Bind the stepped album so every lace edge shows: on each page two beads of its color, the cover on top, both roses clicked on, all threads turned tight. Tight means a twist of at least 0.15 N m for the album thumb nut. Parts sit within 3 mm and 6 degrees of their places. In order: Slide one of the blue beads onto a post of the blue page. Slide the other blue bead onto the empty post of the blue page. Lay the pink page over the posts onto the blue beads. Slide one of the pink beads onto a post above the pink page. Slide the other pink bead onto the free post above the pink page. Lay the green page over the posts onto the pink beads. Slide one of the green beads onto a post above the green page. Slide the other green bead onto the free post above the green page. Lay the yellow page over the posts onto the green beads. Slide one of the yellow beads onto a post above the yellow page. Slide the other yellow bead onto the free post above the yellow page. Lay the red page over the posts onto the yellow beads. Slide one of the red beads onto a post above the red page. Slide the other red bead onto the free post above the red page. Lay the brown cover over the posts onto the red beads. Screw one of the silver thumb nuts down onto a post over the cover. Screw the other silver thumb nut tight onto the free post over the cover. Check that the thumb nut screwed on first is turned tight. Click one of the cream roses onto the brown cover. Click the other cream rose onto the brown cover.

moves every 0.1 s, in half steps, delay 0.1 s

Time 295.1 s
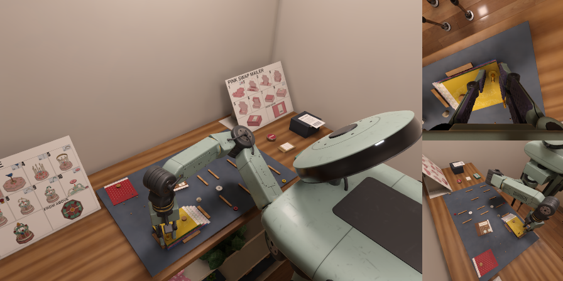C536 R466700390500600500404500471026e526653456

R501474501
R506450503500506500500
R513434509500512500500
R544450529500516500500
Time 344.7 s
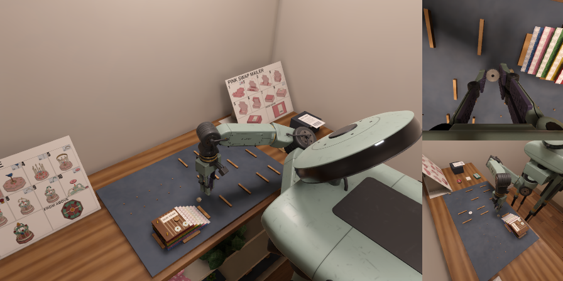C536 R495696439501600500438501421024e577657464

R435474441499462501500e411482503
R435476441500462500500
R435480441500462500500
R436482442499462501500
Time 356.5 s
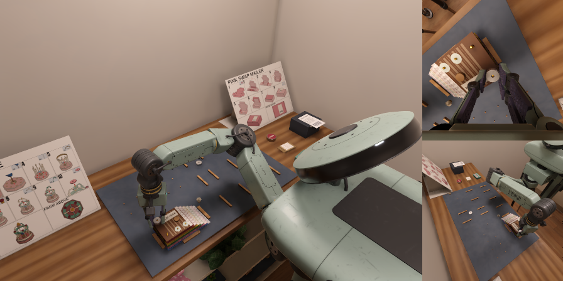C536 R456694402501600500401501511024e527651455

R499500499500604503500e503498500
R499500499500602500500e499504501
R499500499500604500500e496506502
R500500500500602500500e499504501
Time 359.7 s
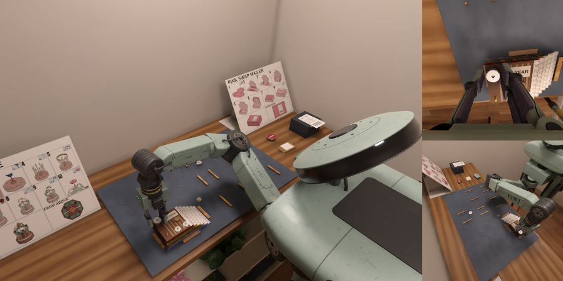C536 R456694402500600500579500561032e522659457

R500500500500394500500e504492498
R500502500500396500500e500500500
R500500500500396500500e500500500
R501500499500396500500e497502500
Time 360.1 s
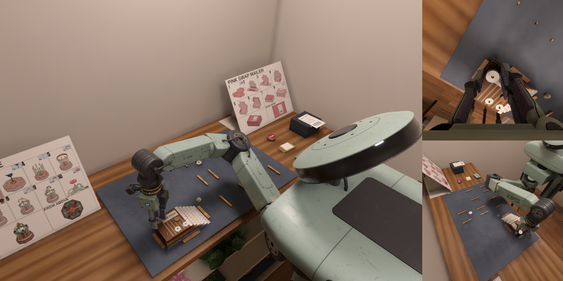C536 R456694402500600500514500599032e523659457

R500500500500396500500e501496499
R500500500500396500500e500502500
R500500500500398500500e500500500
R500500500500398500500e497504500
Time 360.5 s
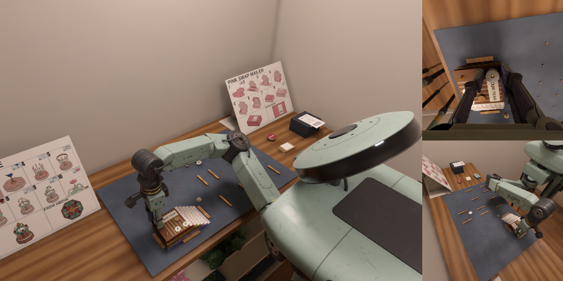C536 R456694402500600500440500580032e522660457

R500500500500396500500e500498500
R500500500500396500500e500500500
R500500500500398500500e503498500
R500500500500396500500e499506501
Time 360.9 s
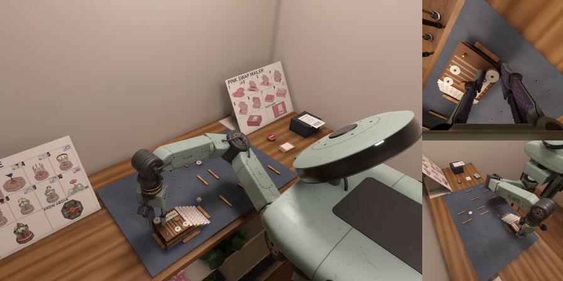C536 R456694402500600500401500514032e522660457

R500500500500396500500e500500500
R500500500500394500500e499504501
R500500500500396500500e501500501
R500500500500396500500e500500500
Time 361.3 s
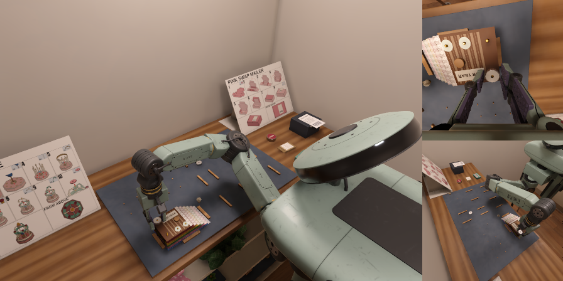C536 R456694402500600500426500433032e522660457

R500500500500396500500e503496500
R500500500500398500500e504492498
R500500500500398500500e503496500
R500500500500398500500
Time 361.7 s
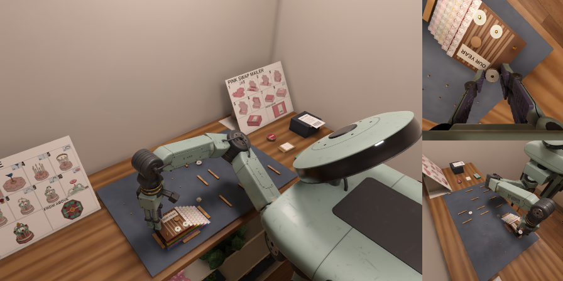C536 R456694402500600500485500401032e522659457

R500500500500412500500
R500502500500452500500
R500500500
hold
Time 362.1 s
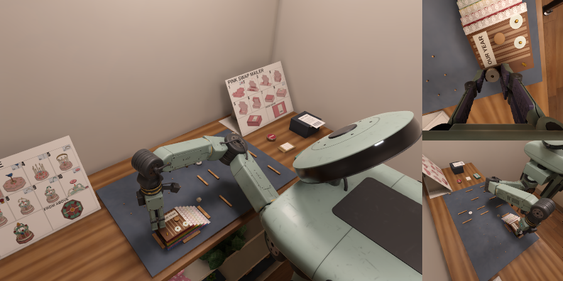C536 R456694402500600500535500406032e520664458

hold
R500500500500502500489
hold
hold
hold
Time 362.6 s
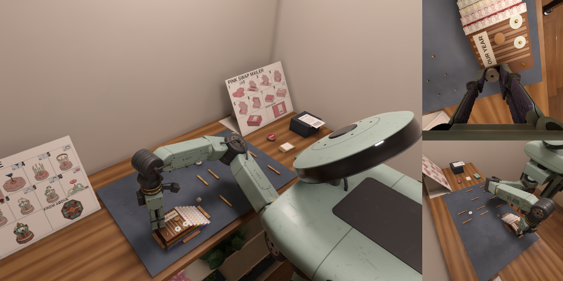C536 R456694402500600500534500406024e520663458

R500500500500516500500
R500500500500554500496
R500500500500588500500
R501500499500600500500
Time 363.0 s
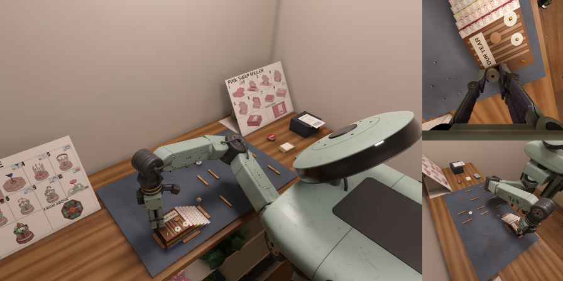C536 R456694402500600500516500401024e521662457

R501500499500604500500e524452489
R501500499500606500500
R499500499500602500500e508480494
R499500499500602500500e500494497
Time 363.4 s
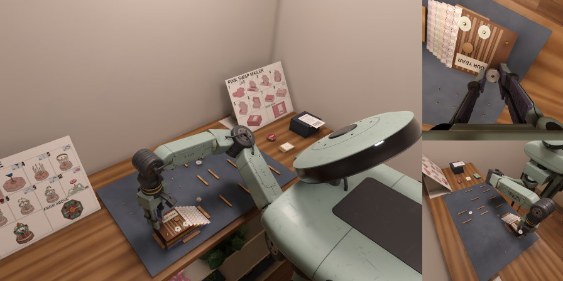C536 R456694402500600500442500418024e527652456

R499500499500604500500e497502500
R499500499500602500500e503496500
R499500499499604501500e501498499
R499500499499602501500e499506501
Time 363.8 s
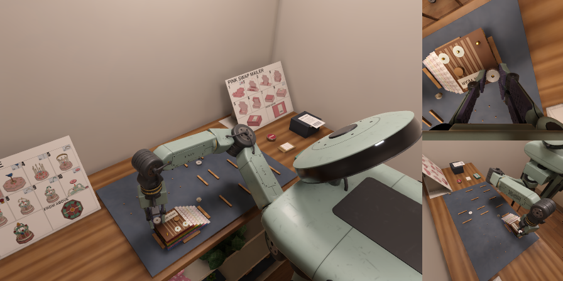C536 R456694402501600500400501492024e527651455

R499500499500604500500e499502501
R499500499500602500500e496506502
R499500499500604500500e503496500
R499500499499604501500e501500501
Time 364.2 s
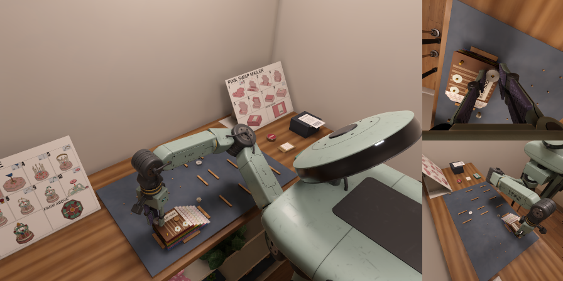C536 R456694402501600500417500556024e526652455

R500500500501602501500e501500501
R500500500500604500500e499504501
R497500500500604500500e503494497
R497500500500604500500e501498499
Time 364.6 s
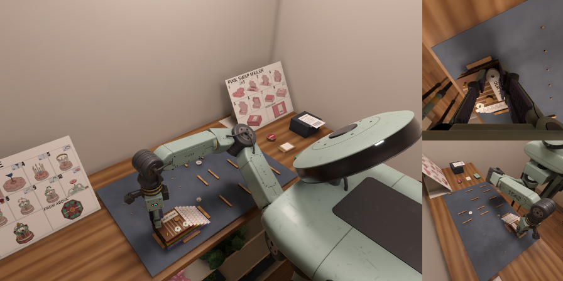C536 R456694402500600500490500600024e527651455

R500500500500606500500e499506501
R500500500499602501500e501502501
R500500500500604500500e497506503
R500500500500602500500e501496499
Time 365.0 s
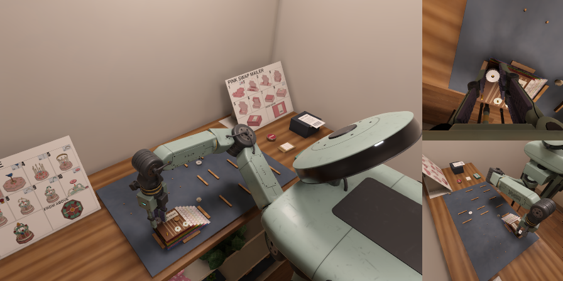C536 R456694402500600500563500577024e527652455

R500500500500604500500e500498500
R500500500500604500500e500498500
R500500500500604500500e497502500
R500500500500602500500
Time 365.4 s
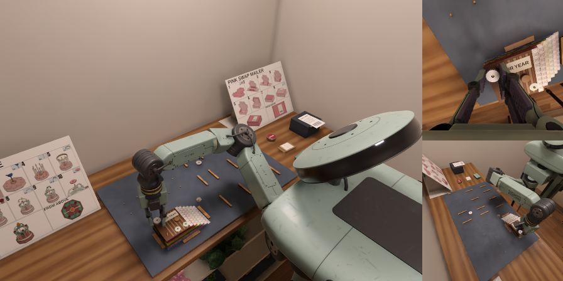C536 R456694402500600500598500519024e527651455

R500500500500588500500e512474490
R500500500500548500500
R500500500500514500500
hold
